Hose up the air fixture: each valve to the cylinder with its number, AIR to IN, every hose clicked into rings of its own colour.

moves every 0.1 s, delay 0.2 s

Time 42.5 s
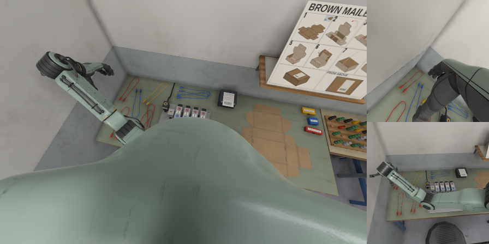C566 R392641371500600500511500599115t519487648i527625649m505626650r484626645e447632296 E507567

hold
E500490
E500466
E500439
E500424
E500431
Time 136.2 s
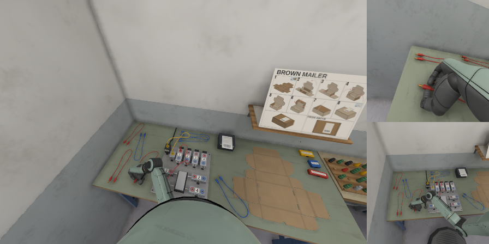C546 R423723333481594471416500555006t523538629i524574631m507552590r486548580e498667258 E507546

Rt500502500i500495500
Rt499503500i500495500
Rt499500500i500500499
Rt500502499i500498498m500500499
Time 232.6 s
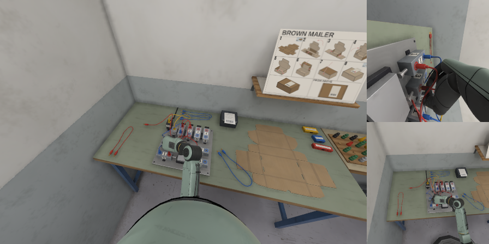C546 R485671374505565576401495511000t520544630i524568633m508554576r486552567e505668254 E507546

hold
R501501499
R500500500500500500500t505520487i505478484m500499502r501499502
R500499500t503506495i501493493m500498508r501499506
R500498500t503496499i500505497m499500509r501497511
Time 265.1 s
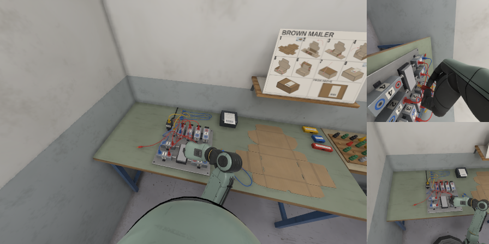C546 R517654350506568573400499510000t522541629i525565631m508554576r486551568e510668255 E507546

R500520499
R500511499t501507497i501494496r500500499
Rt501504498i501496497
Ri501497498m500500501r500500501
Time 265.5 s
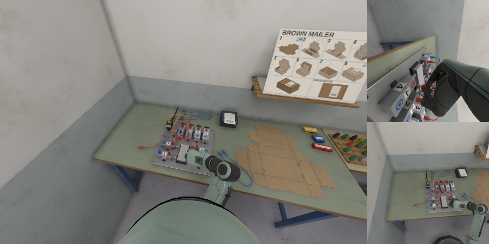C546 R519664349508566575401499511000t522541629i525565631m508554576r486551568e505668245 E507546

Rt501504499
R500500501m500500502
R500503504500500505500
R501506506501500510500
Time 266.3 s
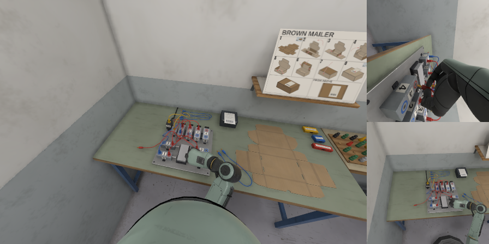C546 R519668351502566575401490511000t522541629i525566631m508554578r486551569e504668245 E507546

R500503501
R499502502
R499502500
R500502497
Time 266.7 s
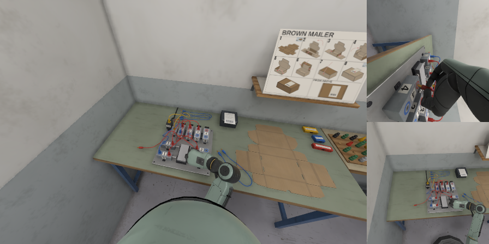C546 R519669351502566575401490511000t522541629i525566631m508554578r486551569e504668245 E507546

R501501495
R500501493t502504498r500499501
R500502493t502505498i501495498m500500499r500499500
R500502493i501494497r500500499
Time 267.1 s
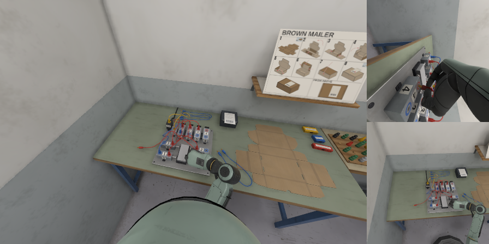C546 R519670350502566575401490511000t522541629i525566631m508554578r486551569e503668244 E507546

R499501494t502506497i501493496
R499500496t502507497m500500499r500501499
R500500498t501506497
Rt501504498i501495497m500500499
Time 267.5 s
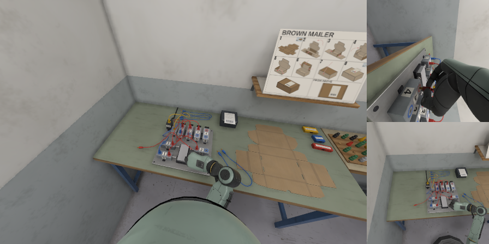C546 R518670347502566575401490511000t523541629i525566631m508554577r486551568e502668242 E507546

Ri501496498m500500501
Rr500500501
R500501499i501495497m500500502r500499502
Rt501508496i501491495
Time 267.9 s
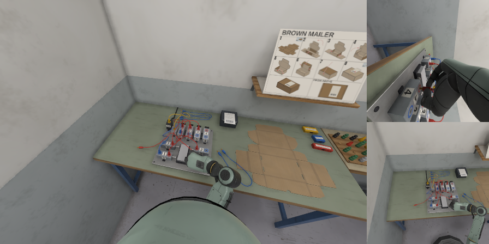C546 R518670347502566575401490511000t523541629i525566632m508554577r486552568e502668242 E507546

R500500498t502512494i502487492
R500501498t501513494m500500499r500501499
Rm500500498r500501498
R500503499t501514494i503486492
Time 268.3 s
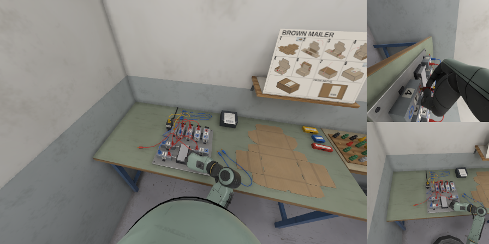C546 R518670346502566575401490511000t523541629i525566631m508554578r486551570e501668241 E507546

R501504499t502516492i504484490
R501504500t502519490i504481488
R500504500t503521489i505479486
Rt504523487i505476483
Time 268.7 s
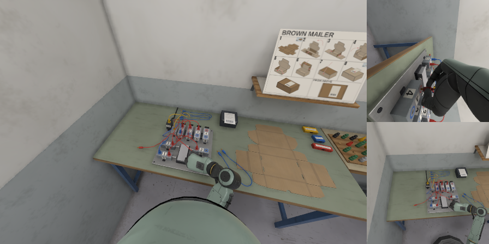C546 R518671346502566575401490511000t522542629i524567632m508554576r486552568e501668241 E507546

Rt505525485i506474481
hold
hold
hold
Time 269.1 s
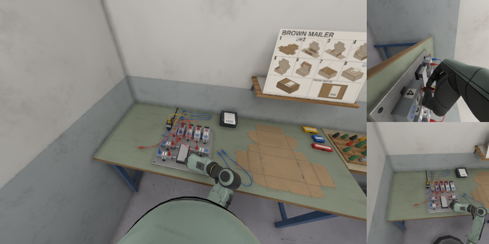C546 R518671346502566575401490511000t521542628i524567633m508554576r486552568e501668241 E507546

R500502500
hold
hold
hold
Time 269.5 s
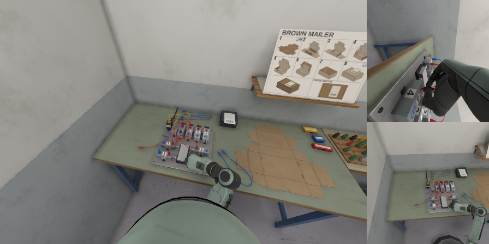C546 R518671346502566575401490511000t521543628i524567633m508554576r486552568e501668241 E507546

hold
hold
R500500499t505524486
R500499500t504516491i504483487m500499504r500499503
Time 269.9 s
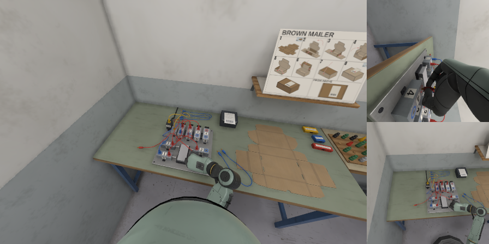C546 R518672346502566575401490511000t521543628i524567633m508554576r486552568e501668241 E507546

R500498500t502503497i501498494m500498509r500499506
R500497500t501496500i499507497m500501509r500497510
R500493502t501495500i499508498m500500507r500497508
R500488504t500495501i499508500m499500505r500499506
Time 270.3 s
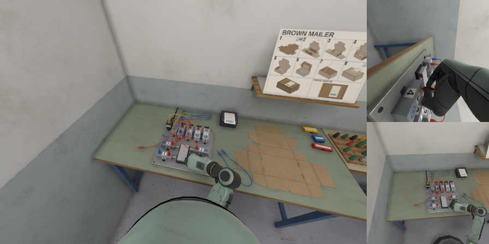C546 R518671346502566575401490511000t522542628i524568631m508552583r486550572e501668241 E507546

R501487506t500498501i500503501r500500502
R501488506m500500502
R501493504i500499500
hold
